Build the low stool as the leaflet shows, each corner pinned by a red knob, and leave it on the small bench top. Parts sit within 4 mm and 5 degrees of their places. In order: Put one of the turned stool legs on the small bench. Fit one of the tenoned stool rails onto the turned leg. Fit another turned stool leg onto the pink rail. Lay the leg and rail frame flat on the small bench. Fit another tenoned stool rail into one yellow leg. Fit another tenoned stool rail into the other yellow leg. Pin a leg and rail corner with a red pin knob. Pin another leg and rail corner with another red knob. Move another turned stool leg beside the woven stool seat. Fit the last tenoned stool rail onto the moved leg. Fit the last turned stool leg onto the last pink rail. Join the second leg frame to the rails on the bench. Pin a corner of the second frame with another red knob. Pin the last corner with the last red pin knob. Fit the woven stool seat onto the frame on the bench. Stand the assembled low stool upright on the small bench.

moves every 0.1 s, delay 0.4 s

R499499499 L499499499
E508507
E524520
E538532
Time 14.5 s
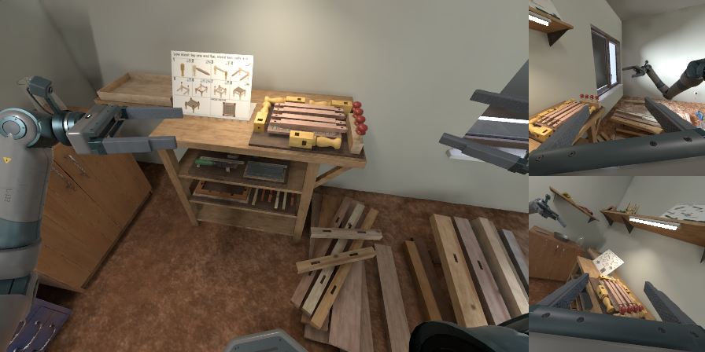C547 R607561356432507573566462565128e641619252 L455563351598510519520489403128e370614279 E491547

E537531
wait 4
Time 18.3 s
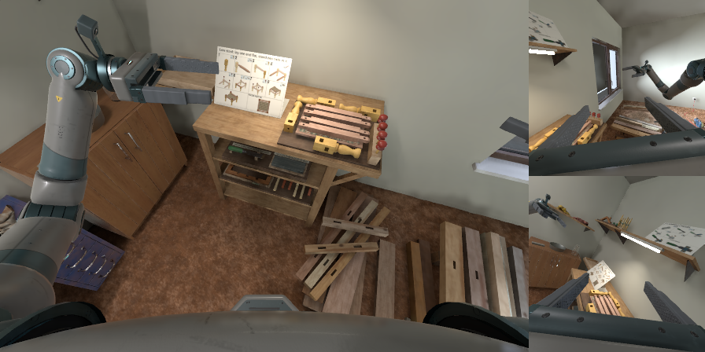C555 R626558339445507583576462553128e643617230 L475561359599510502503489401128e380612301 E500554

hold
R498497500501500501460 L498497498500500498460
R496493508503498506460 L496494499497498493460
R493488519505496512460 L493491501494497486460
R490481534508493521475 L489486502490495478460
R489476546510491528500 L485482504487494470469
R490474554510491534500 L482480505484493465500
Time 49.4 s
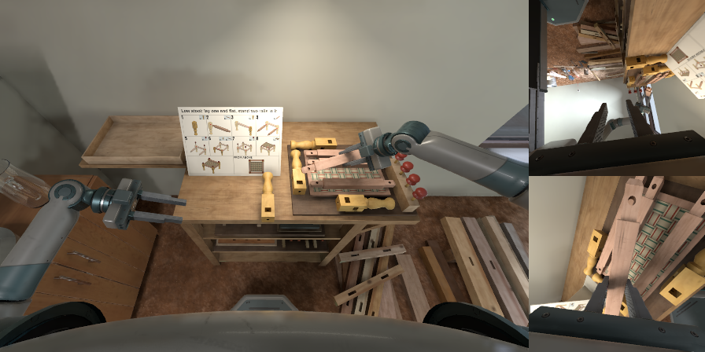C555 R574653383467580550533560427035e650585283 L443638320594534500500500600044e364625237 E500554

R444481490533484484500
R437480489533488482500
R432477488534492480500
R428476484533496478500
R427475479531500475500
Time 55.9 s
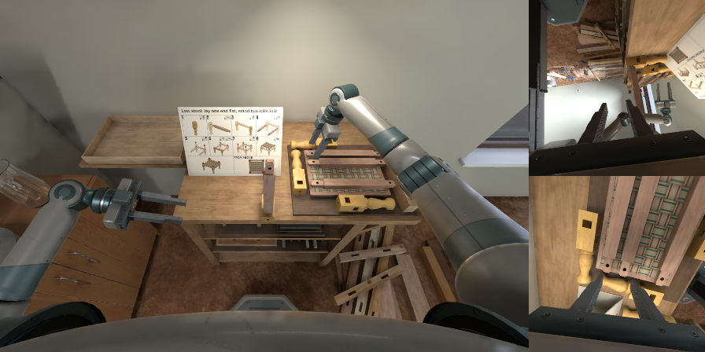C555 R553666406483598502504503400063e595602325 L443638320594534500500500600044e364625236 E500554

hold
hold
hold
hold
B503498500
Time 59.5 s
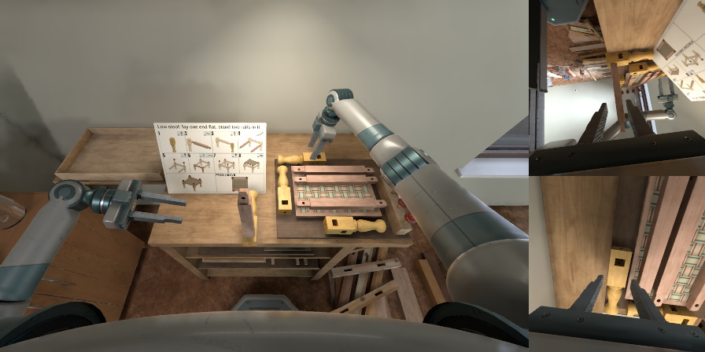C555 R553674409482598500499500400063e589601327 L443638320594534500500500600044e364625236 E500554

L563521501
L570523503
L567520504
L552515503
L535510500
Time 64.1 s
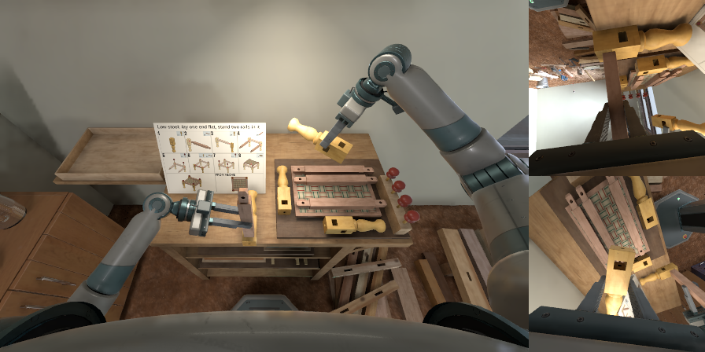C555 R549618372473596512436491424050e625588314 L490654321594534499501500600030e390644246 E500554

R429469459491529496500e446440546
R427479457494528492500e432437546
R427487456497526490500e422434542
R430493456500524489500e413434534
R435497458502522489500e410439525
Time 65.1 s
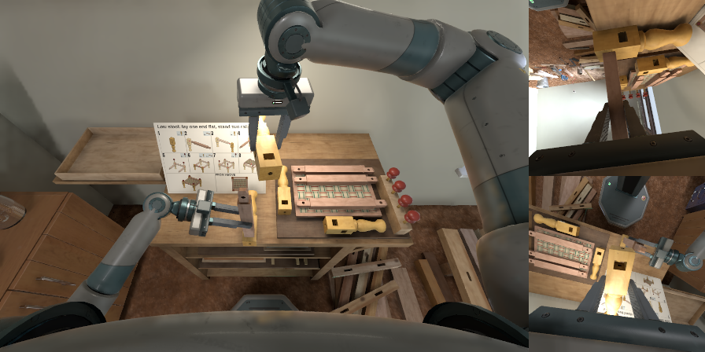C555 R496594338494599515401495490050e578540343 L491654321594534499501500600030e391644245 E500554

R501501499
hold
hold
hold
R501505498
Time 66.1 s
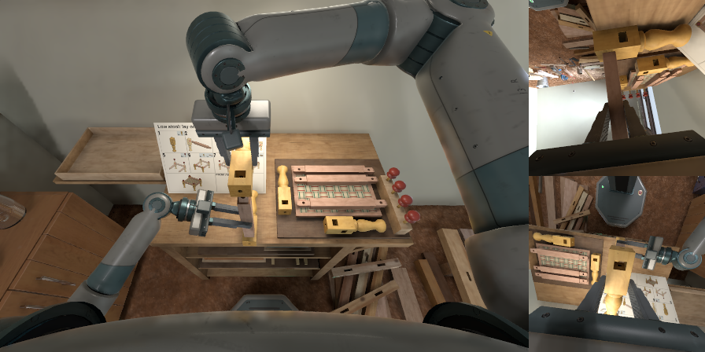C555 R487598333501599517400501501050e568535344 L491654321594534499501500600030e391644246 E500554

R501523498
R501518499
R502512498
hold
hold
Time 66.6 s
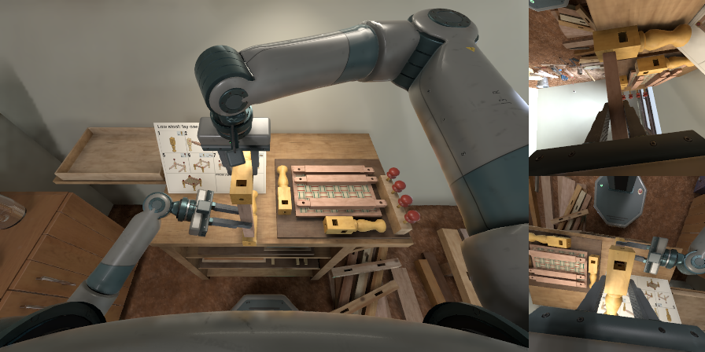C555 R487609333500599517400500501050e568543345 L491654321594534499501500600030e391644246 E500554

hold
hold
hold
hold
hold
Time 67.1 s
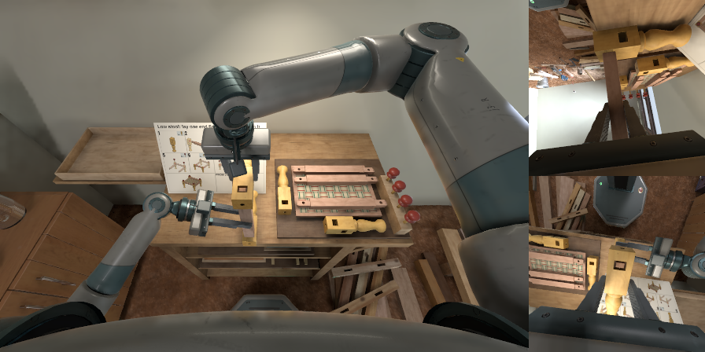C555 R487613333500599517400500501050e568545345 L491654321594534499501500600030e391644245 E500554

R502499499
hold
hold
R501499499500500500518
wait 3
R501493497 L506500498501501504500
R501481495 L513500496502501509500e506501510
R502467494498497502500 L522501494504501515500
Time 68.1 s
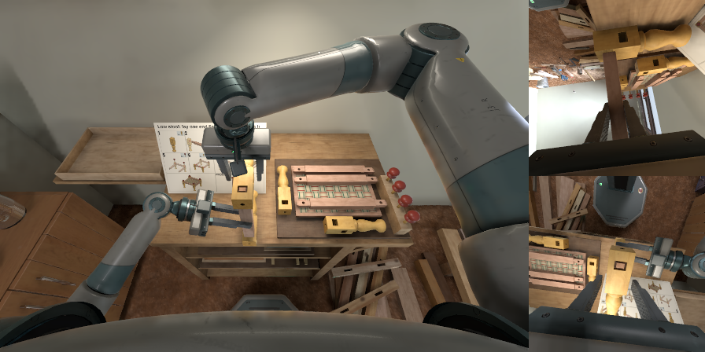C555 R487613333500599517400500501068e569545345 L491654321594534499501501600030e391644246 E500554

R504455493495492505500 L528502492505501519500
R508454495490485510500 L533503490505502522500
R514464498485479514500 L532505491505502522500
R519476504484474518470 L531508492504501522500
R524485509485471520500 L530512494503501522500
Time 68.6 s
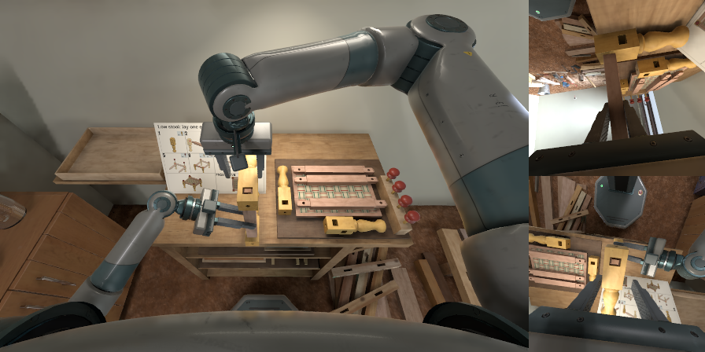C555 R488605331498599515400498498068e571540344 L496655320588547500501498600030e394645250 E500554

R531493515489469521500 L527513496502501521500
R539502521493468522500 L521513497501501521500
R547512528500469522500 L506510498501501520500e532500533
R552523534506470521500 L486504498500500518500
R552533538512472518500 L464501500501499518500e488486528
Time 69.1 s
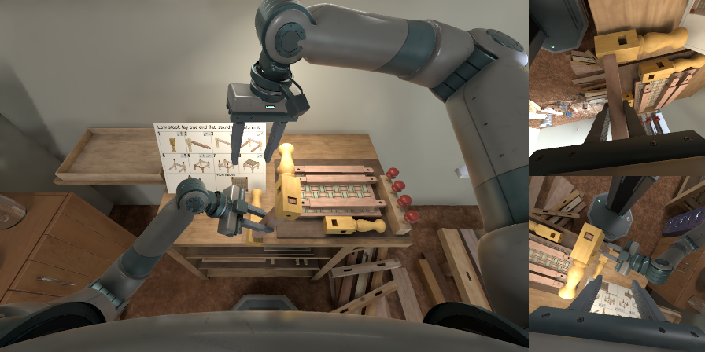C555 R495594333473596489411471465068e595550339 L508657318568573502505493600030e406647267 E500554

R549542540517475516500 L444502502501499520500e462470537
R544547542521476513500 L429506503501498525500e444455546
R541551544525476510500 L421512504500498527500e437443550
R540548546527475505500 L418517504500498528500e438436549
R542542546528473500500 L417523504500498529500e444434544
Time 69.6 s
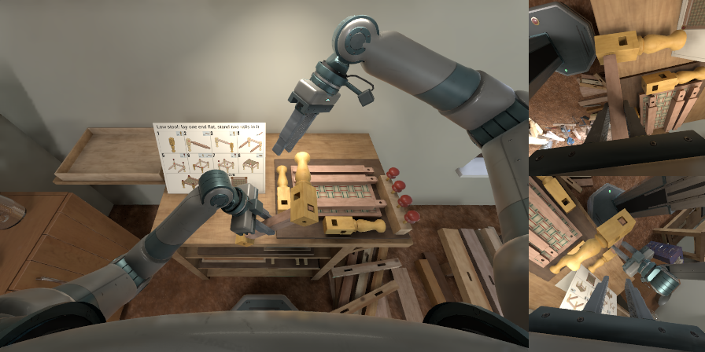C555 R515604348453586480445454431038e619569324 L502660317544590501506495600030e408643280 E500554

R543533543527473497500 L416528504500497529500e455440535
R542525537524475495500 L416533504500497529500e466451524
R536518529519479494500 L419536503500497528500e477470511
R527511520513485495500 L426537503500497526500e486486501
R516506512508491496500 L440534502500498521500e493497496
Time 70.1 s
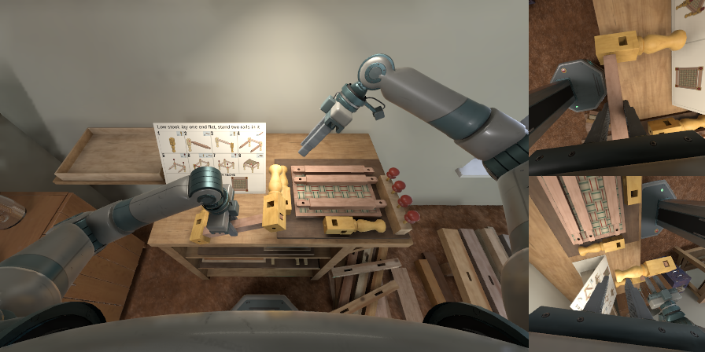C555 R534623367451587493479481404038e629578314 L469669319504600501504499600030e386619299 E500554

R508502505 L460529501501499514500e497502495
L477524500501500508500
L488521500501500504500
L494518500
L498515499
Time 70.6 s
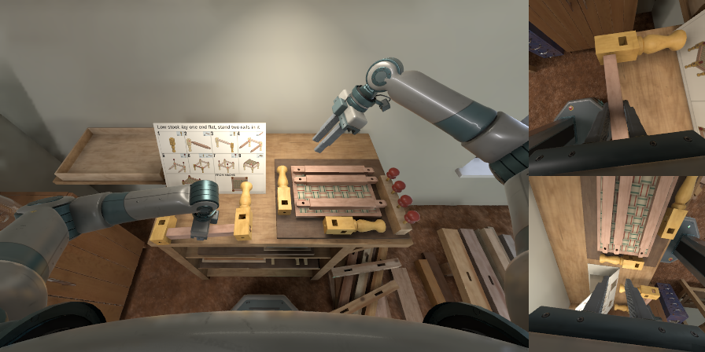C555 R545629376457590500500500400038e630578313 L440686320469595499501501600030e380612300 E500554

L501510499
R499499499 L501505499
hold
L500499499500500499500
L500499499
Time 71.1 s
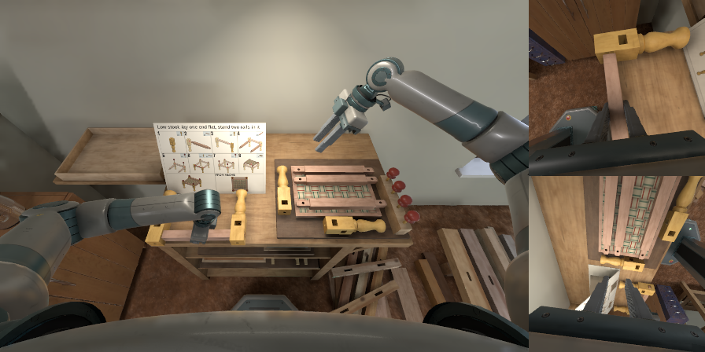C555 R545629376458591500500500400038e630578313 L437693321465594500501501600030e380615299 E500554

hold
hold
hold
R499499499
R498498499
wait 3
L500500499501500499519
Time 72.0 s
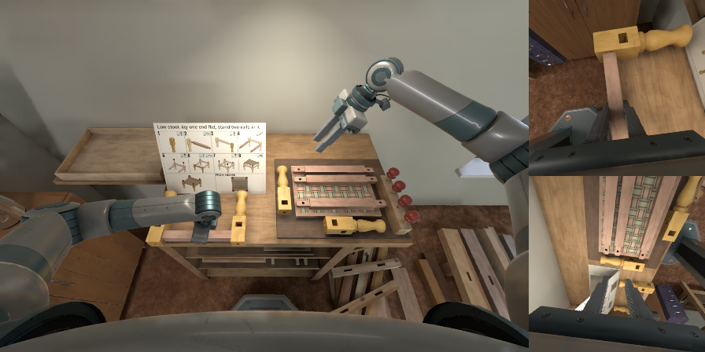C555 R544629376458591500500500400038e630578313 L438694321465594500501500600030e381615299 E500554

hold
hold
hold
L500498499
L505486499
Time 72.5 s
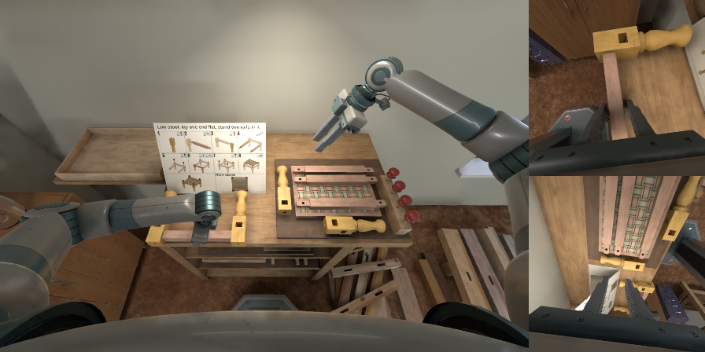C555 R544628376458591500500500400038e630578314 L438694321465594500501500600049e380615299 E500554

L511472500500500499500e503487517
L523455505499499493500e501476525
L534443510498499486500e497471525
L546437517496498476500
L554434523496498469495
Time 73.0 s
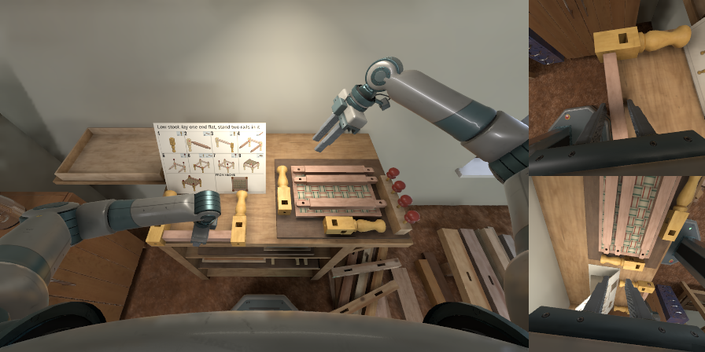C555 R544628376458591500500500400038e630578314 L439690321466594501500500600049e381614300 E500554

L557431525497498467500
L558429524498499469500
L557427521500500473500
L556425518501500476500
L554422515501500476500
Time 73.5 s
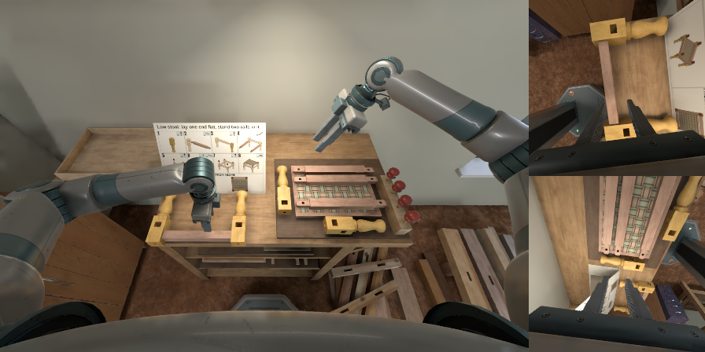C555 R544628376458591500500500400038e630578313 L458665328498600496499504600049e378602307 E500554

L551420513500499474500
L545422510501500475500
L539428506503501478500
L529444503504501484500
L520461501503501490500
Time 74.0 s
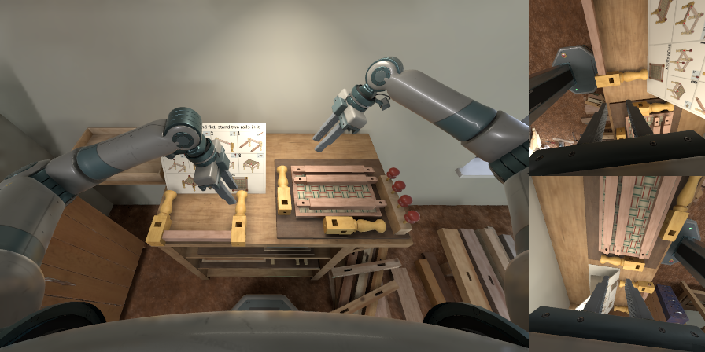C555 R544628376458591500500500400038e630578313 L483630337538593496500504600044e380595314 E500554

L511479500
hold
hold
hold
hold
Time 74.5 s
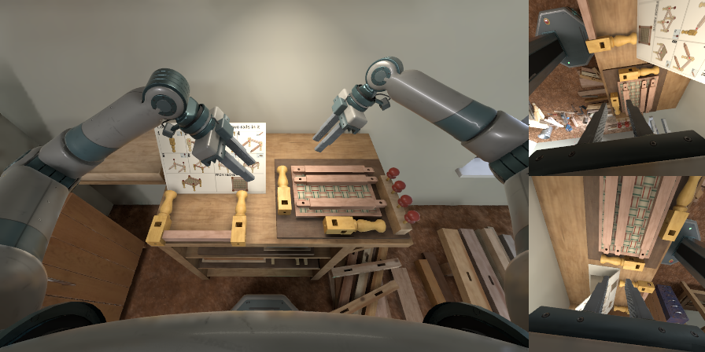C555 R544628376458591500500500400038e630578313 L493612338553585499501500600044e383591319 E500554

hold
hold
L499499499
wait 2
R499501499 L499501498
R499506499e498506502 L499505498e499506499
R499513499e498513502 L499513498e499514499
R500521498e499521501 L500521499e499521499
R500527499e498526501 L500528499e499527498
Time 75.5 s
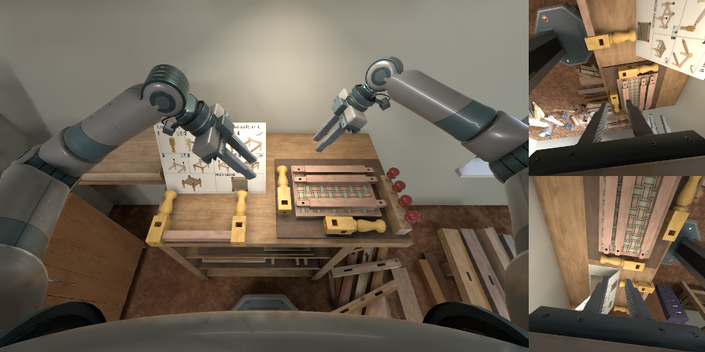C555 R544628376458591500500500400038e630578313 L493611338554584499501500600044e383591319 E500554

R500529499e498528501 L500529499e499528498
R500528499e498528501 L499528499e500528498
R499524498e498526501 L499524499e500526500
R499523498e498525502 L499523499e500525500
R499522499e498525502 L500522499e500524501
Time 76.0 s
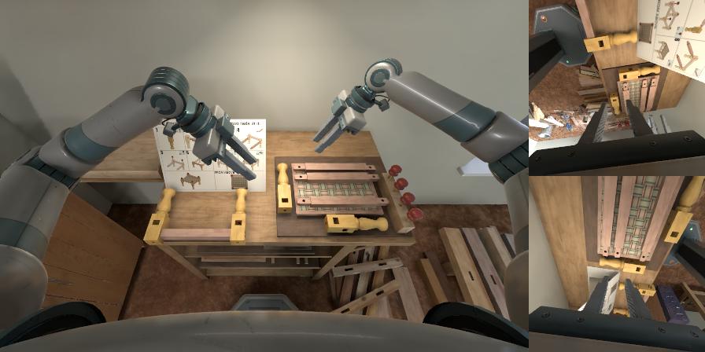C555 R544630376458591500500500400038e630578313 L493613338554584499501500600044e382591318 E500554

R500523499e498525502 L500523499e500525500
R500522499e498525502 L500522499e500525500
R500522499e498524502 L500523499e500525500
R500523499e498525502 L500523499e500525500
R499523499e498525502 L500524499e500525500
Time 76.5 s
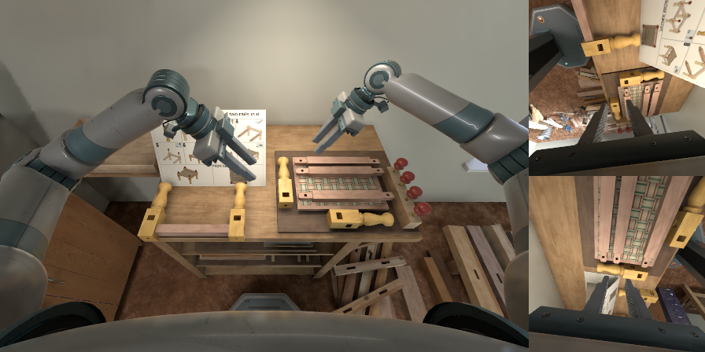C555 R544630376458591500500500400038e630580313 L493613338554584499501500600044e382593318 E500554

R499523499e498525502 L500523499e500525500
R499522499e498524502 L500522499e500524500
R500518499e499522502 L499518498e500521501
R500512499e499517502 L499512498e500516502
hold
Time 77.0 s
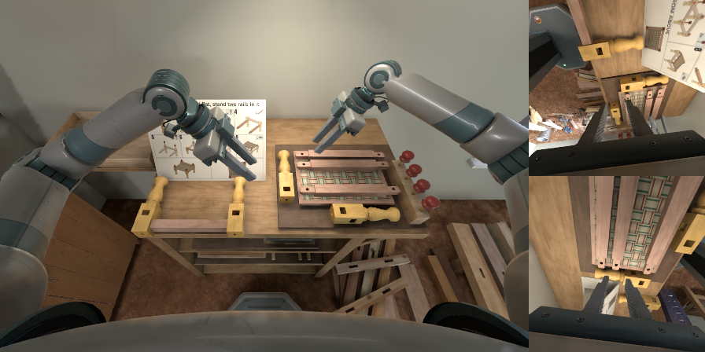C555 R544630376458591500500500400038e630580313 L493613338554584499501500600044e382593318 E500554

L500501499
hold
hold
R500501499
R501510501
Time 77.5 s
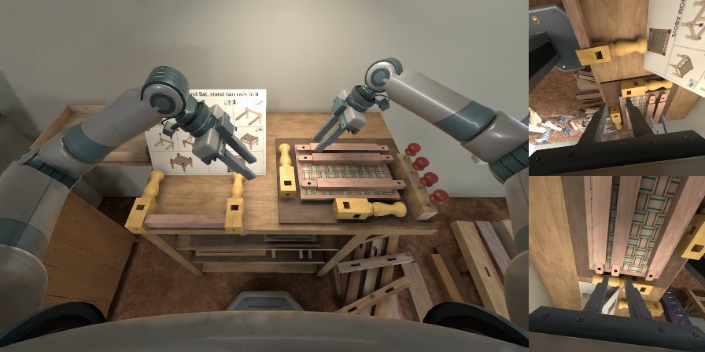C555 R544629376458591500500500400038e630578313 L493611338554584499501500600044e382591319 E500554

R501518502
R499521502501499500500
R497518501
R497511500
R498505499500500500500
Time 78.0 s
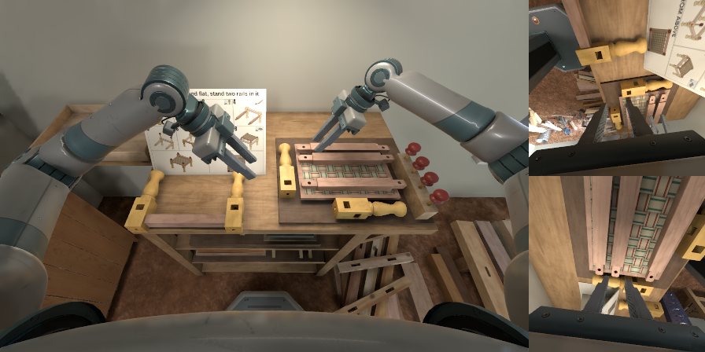C555 R545631376458591500500500400038e630579313 L493612338554584499501500600044e383591319 E500554

hold
hold
hold
R495508498500501500500
R491516498
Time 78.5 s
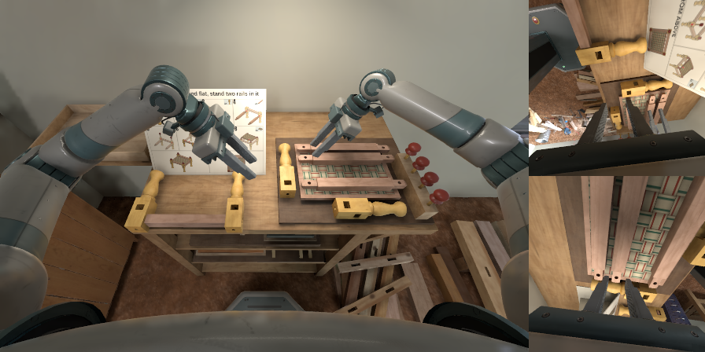C555 R544636377458591500501500400038e629581313 L493612338554584499501500600044e383591319 E500554

R487525498
R486528499
R486527499
R489522499
R493513499
hold
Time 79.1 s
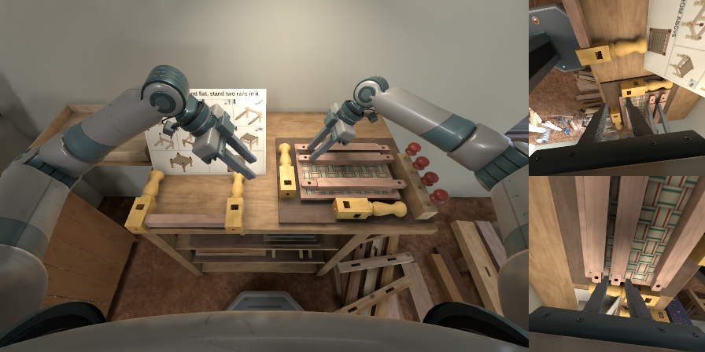C555 R540643377458591500500500400038e626585314 L493612338554584499501500600044e383591319 E500554

hold
R500499499500500500462
R500499499
hold
hold
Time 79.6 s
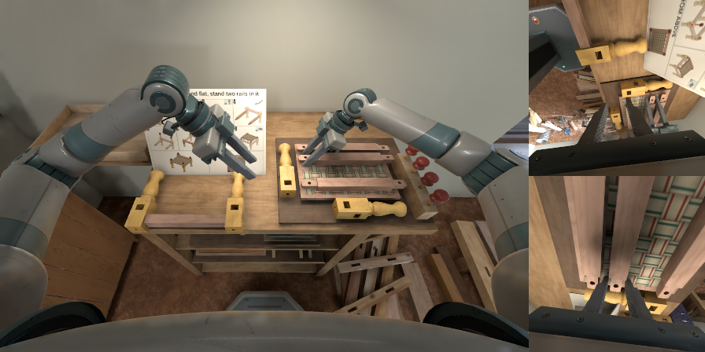C555 R537649377458591500500500400038e624589314 L493612338554584499501500600044e383591319 E500554

hold
hold
R500499494
R500498490
R500498490
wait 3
